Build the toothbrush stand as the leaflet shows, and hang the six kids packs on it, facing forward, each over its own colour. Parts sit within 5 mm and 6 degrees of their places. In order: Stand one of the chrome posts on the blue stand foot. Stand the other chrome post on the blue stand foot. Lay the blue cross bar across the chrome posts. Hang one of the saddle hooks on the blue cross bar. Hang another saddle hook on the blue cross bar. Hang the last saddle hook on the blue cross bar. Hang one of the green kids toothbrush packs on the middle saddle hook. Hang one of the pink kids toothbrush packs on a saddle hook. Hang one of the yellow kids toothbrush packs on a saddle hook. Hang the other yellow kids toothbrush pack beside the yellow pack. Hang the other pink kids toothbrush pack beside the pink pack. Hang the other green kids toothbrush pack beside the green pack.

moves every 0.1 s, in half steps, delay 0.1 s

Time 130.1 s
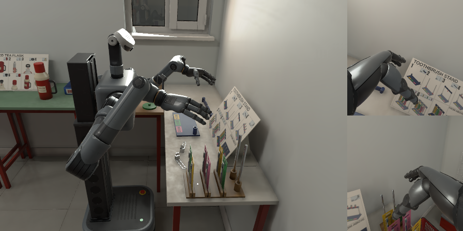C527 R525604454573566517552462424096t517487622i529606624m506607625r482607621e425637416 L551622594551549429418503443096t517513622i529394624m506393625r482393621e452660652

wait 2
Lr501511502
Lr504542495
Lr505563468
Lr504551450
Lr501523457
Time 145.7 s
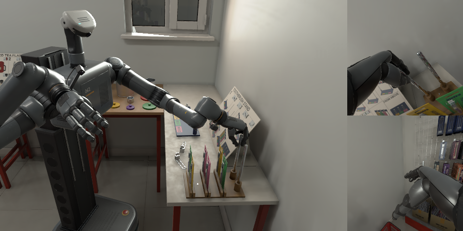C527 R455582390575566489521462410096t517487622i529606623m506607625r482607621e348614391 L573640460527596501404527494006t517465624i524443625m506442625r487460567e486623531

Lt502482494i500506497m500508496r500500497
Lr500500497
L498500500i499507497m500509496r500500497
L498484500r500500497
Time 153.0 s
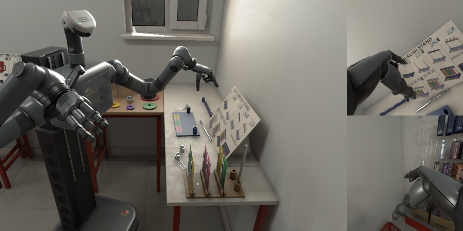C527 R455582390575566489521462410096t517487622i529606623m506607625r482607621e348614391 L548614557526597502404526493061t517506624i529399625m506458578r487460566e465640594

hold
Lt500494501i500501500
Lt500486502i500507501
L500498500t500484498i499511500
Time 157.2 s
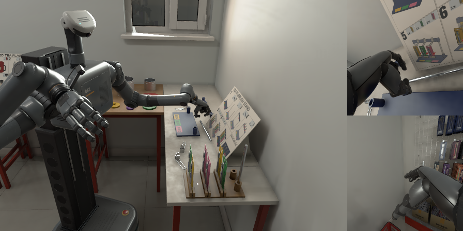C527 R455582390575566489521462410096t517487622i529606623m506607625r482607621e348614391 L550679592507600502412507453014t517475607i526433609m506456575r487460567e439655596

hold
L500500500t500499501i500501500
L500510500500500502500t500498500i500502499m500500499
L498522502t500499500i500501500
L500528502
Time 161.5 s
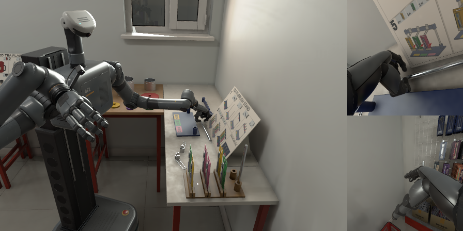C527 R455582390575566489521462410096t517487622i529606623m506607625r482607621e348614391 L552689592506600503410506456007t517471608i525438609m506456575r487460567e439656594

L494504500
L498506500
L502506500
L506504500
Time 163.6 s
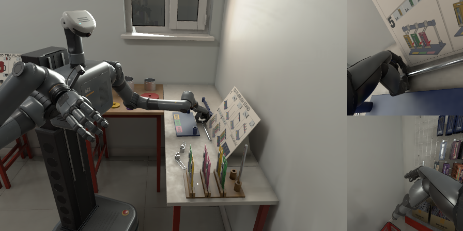C527 R455582390575566489521462410096t517487622i529606623m506607625r482607621e348614391 L552691592506600503410506456000t517466607i525444609m506456571r487460563e438656594

Li500505498m500500497r500500497
L500504500t501496499m500500497r500500497
hold
L500502500m500500497r500499497
hold
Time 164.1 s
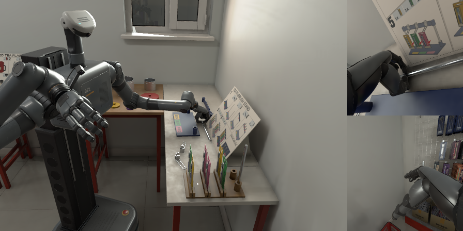C527 R455582390575566489521462410096t517487622i529606623m506607625r482607621e348614391 L552691592506600503410506456000t517466607i525444609m506456567r487459559e438656594

hold
Lm500499498r500499499
hold
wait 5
L500500510
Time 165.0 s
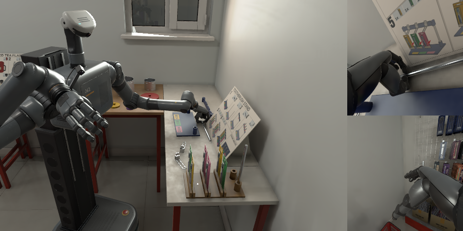C527 R455582390575566489521462410096t517487622i529606623m506607625r482607621e348614391 L552691592506600503410506456000t517466607i525444609m506455564r486458556e438656594

L499496522
L499496534
L496498540498500498500
L496498542
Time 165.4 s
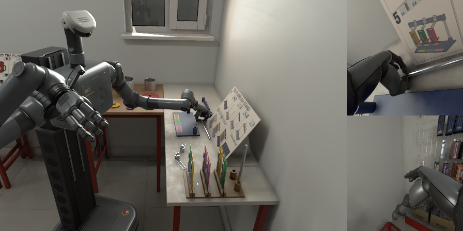C527 R455582390575566489521462410096t517487622i529606623m506607625r482607621e348614391 L552691598506600502410506456000t517466607i525444609m506455564r486458556e438655595

L496498544
L496500542
L496500544
L496498544500502500500
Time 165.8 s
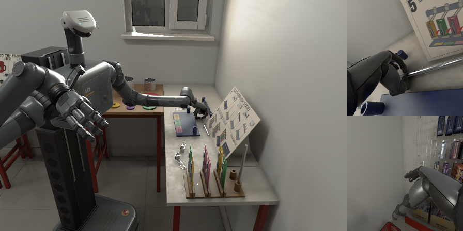C527 R455582390575566489521462410096t517487622i529606623m506607625r482607621e348614391 L551691607506600502410506456000t517466607i525444609m506455564r486458556e436654598

L496498542
L497500538
L497500532
L499500518
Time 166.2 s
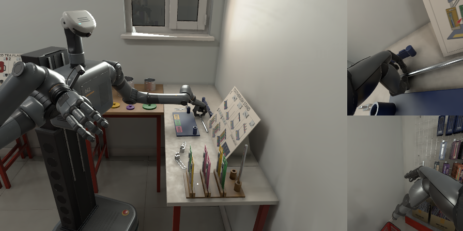C527 R455582390575566489521462410096t517487622i529606623m506607625r482607621e348614391 L550691616506600502410506457000t517466607i525444609m506455564r486458556e435652601

hold
hold
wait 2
Lt501497499i500504497
Lt500499500i500501499
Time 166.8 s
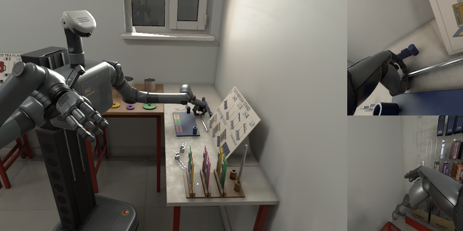C527 R455582390575566489521462410096t517487622i529606623m506607625r482607621e348614391 L550691617506600502410506457000t517466607i525444609m506455564r486458556e435651602

Lt500501500i500499500
Lt500502500i500499500
Lt500502500i500498500
Lt500503500i500497500
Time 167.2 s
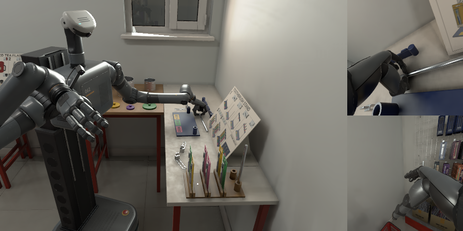C527 R455582390575566489521462410096t517487622i529606623m506607625r482607621e348614391 L550691617506600502410506457002t517467607i525443609m506455564r486458556e435651602

Lt500505500i501493500m500501502r500501502
Lt500503500m500501506r500501505
Lm500502507r500500506
L498500500i500499500m500501507r500501506
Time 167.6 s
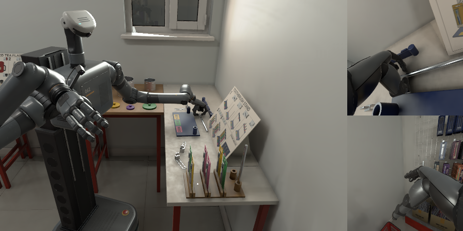C527 R455582390575566489521462410096t517487622i529606623m506607625r482607621e348614391 L550691617506600502410507457008t517471607i525437609m506456566r487459559e435651602

Lm500500505r500501505
Lm500499504
L500500496t500501501r500500502
L503500478
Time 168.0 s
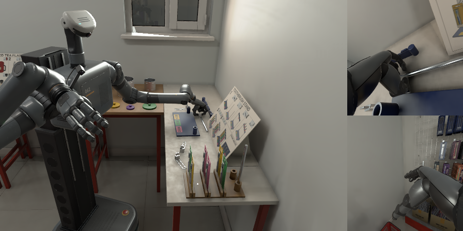C527 R455582390575566489521462410096t517487622i529606623m506607625r482607621e348614391 L550691617506600502410506457008t517470607i525436609m506456574r487460565e435651602

L506500458
L506500448
L506500446t501501500
L506500448
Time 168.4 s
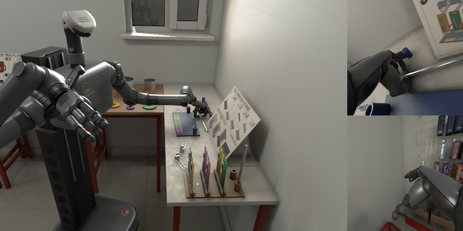C527 R455582390575566489521462410096t517487622i529606623m506607625r482607621e348614391 L551691610506600502410506457009t517471608i526436609m506456575r487459566e436653599

L508498450
L508498454e508504490
L505500462t499500500
L503500478
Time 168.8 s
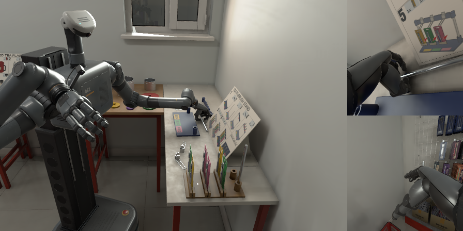C527 R455582390575566489521462410096t517487622i529606623m506607625r482607621e348614391 L553690599506600502410506457009t518472608i525436609m506456575r487459566e438655596

hold
hold
hold
hold
hold
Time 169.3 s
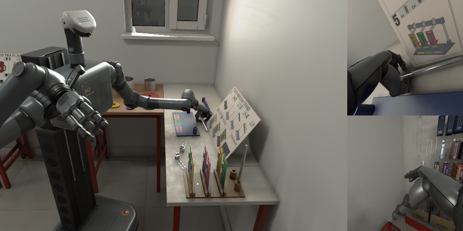C527 R455582390575566489521462410096t517487622i529606623m506607625r482607621e348614391 L553690596506600502410506457009t517472608i525436609m506456575r487459566e439655595

L500504500
L500508500
L500512500
L500500500
Lt500499500
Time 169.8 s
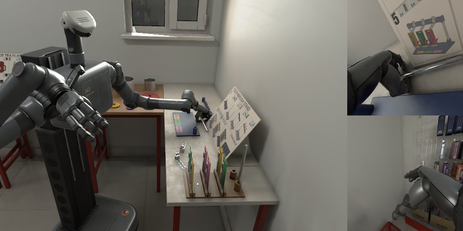C527 R455582390575566489521462410096t517487622i529606623m506607625r482607621e348614391 L553691596506600502410507457009t517471607i525436609m506456575r487459566e439655595

hold
hold
hold
hold
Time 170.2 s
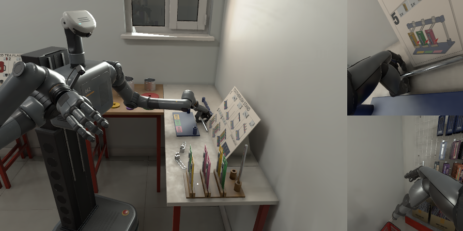C527 R455582390575566489521462410096t517487622i529606623m506607625r482607621e348614391 L553691596506600502410506457008t517471607i525436609m506456575r487459566e439655595

Li500502500
Lt500496500i499505500
Li499505500
Li499505499
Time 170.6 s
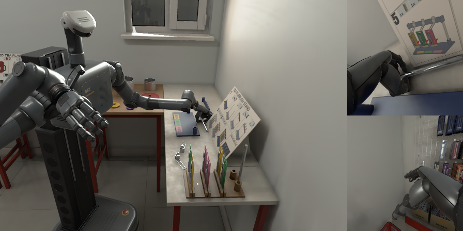C527 R455582390575566489521462410096t517487622i529606623m506607625r482607621e348614391 L553691596506600502410506457005t517469607i525439609m506456575r487459566e439655595

Lt500498500i499505499
Lt500498500i499505500
Lt501501500i500501500
L500502502t501499498i500501498m500500498r500500499
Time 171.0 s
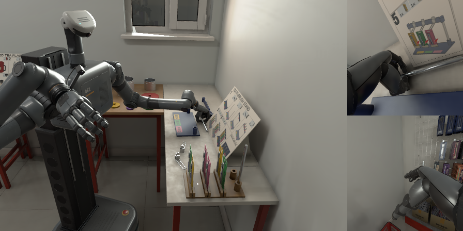C527 R455582390575566489521462410096t517487622i529606623m506607625r482607621e348614391 L553691596506600502410506457001t517467608i525444609m506456575r487459566e439655595

Lt501497497i500503497m500500497r500500497
Lt501496498m500500497
Lt501496499i500504499m500500497r500500497
L500502500m500500497r500500497
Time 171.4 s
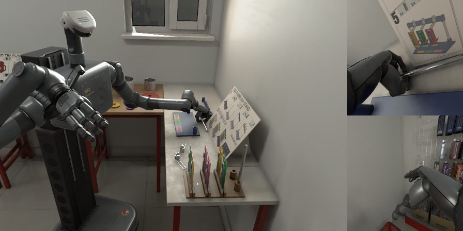C527 R455582390575566489521462410096t517487622i529606623m506607625r482607621e348614391 L553691596506600502410506457000t517467606i525444608m506456572r487459564e439655595

Lt500496499m500500497
Lm500500497r500500497
L500504500m500500497
Lm500500497r500499497
hold
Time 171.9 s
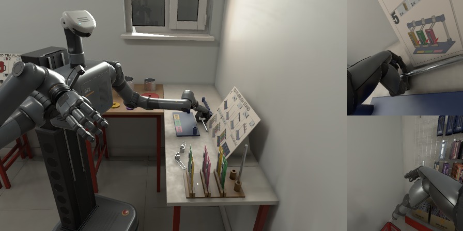C527 R455582390575566489521462410096t517487622i529606623m506607625r482607621e348614391 L553691596506600502410507457000t517467607i525445608m506456567r487459559e439655595

Lm500500497r500499498
hold
hold
L498502500
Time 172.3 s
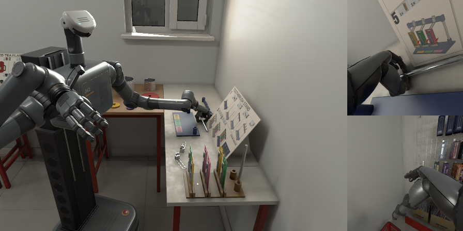C527 R455582390575566489521462410096t517487622i529606623m506607625r482607621e348614391 L553691596506600502410507457000t517467607i525445608m506456564r487458557e439655595

hold
L500504500
hold
hold
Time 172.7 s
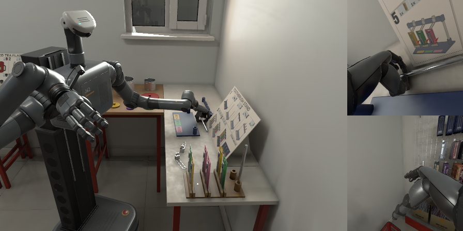C527 R455582390575566489521462410096t517487622i529606623m506607625r482607621e348614391 L553691596506600502410507457000t517466607i525445608m506456563r487458557e438655595

hold
L500494500t501495499i500505498m500499500r500499499
L500486500t501494498
L500480500i499506497
L500478500t501493498i499507497
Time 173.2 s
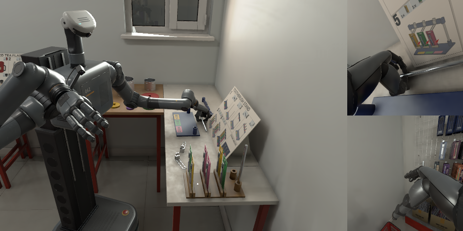C527 R455582390575566489521462410096t517487622i529606623m506607625r482607621e348615391 L553690596506600502410506457000t517466607i525445609m506455563r486457556e439655595

L500476500i500507496
L500478500t502493498
L500480500
L502480500
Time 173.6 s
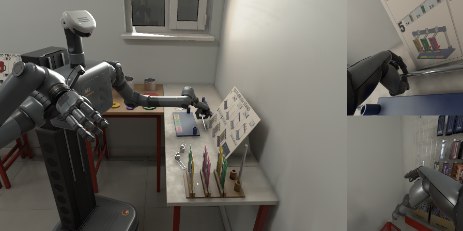C527 R455582390575566489521462410096t517487622i529606623m506607625r482607621e348614391 L553685596506600502410506457000t516465607i525445609m506455563r486457556e439655596

hold
L500496500
hold
hold
L500472500
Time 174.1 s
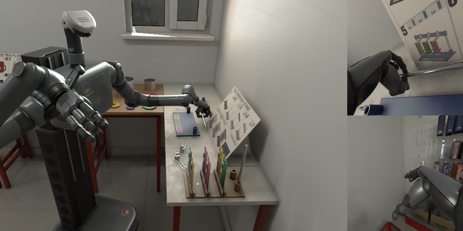C527 R455582390575566489521462410096t517487622i529606623m506607625r482607621e348614391 L553683596506600502410506457000t516465607i525445609m506455563r486457556e440654596

L500446498
L500432498
L500432500
L500432500
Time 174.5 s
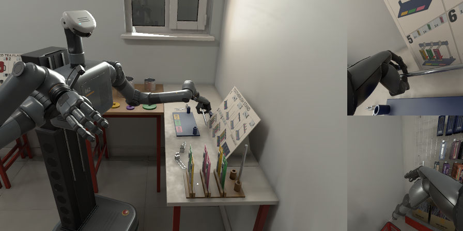C527 R455582390575566489521462410096t517487622i529606623m506607625r482607621e348614391 L553674596507600502410507457000t516465607i525445609m506455563r486457556e442653597

L500432502502500500500
L494436506512506502500e515476521
L488448512522512505500e509472528
L485462515528514507500e501474528
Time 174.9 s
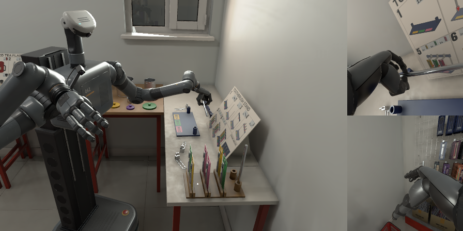C527 R455582390575566489521462410096t517487622i529606623m506607625r482607621e348614391 L552659597506600506409508459000t516465607i525445609m506455563r486457556e446649600

L483472517532516507500
L483476517534516505500
L483478517534516503500
L481476517534516501500
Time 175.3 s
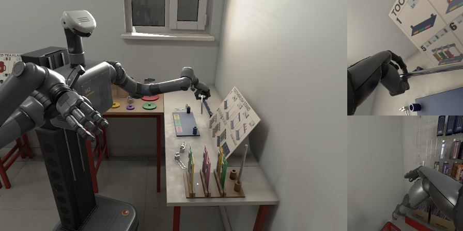C527 R455582390575566489521462410096t517487622i529606623m506607625r482607621e348614391 L549652601504596528405512472000t516465607i525445609m506455563r486457556e445643606

L481476517534516499500
L481478517534514499500
L481478519534514497500
L481478519534514495500
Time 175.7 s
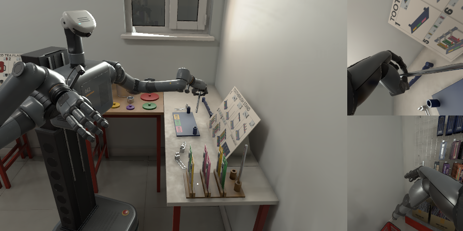C527 R455582390575566489521462410096t517487622i529606623m506607625r482607621e348614391 L545647606508585552402517487000t516465607i525445609m506455563r486457556e439639612

L479478519534514495500
L479478519532512493500
L479478519532512491500
L479478521534512491500e455474522
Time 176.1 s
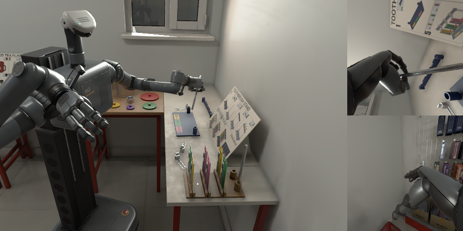C527 R455582390575566489521462410096t517487622i529606623m506607625r482607621e348614391 L541641611518569570403523502000t516465607i525445609m506455563r486457556e431635617

L479478521534512489500e455474520
L479478521533512487500e453480514
L479480523533512487500e452484510
L481478523533510485500e452486508
